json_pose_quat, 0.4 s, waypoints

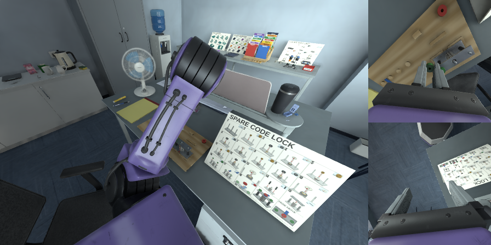R 461 -165 461, 0 0 -100, 0 100 0, 94. L 377 513 128, 0 0 -100, -61 -80 0, 19. Base. Head 56 42. Camera 97 69 627, 42 62 -67, 83 -56 0
{"right": {"position": [0.461, -0.165, 0.461], "rotation": [0.000, 0.000, 1.000, 0.000], "gripper": 0.094}, "left": {"position": [0.377, 0.513, 0.128], "rotation": [0.001, -0.947, 0.320, 0.001], "gripper": 0.019}, "base": [0.000, 0.000, 0.000], "head": [0.978, 0.731]}

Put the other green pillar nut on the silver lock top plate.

{"right": {"position": [0.461, -0.164, 0.461], "rotation": [0.001, 0.000, 1.000, 0.000]}, "left": {"position": [0.354, 0.443, 0.128], "rotation": [-0.002, -0.999, -0.042, -0.001], "gripper": 0.000}, "base": [0.000, 0.000, -0.001], "head": [0.972, 0.730]}
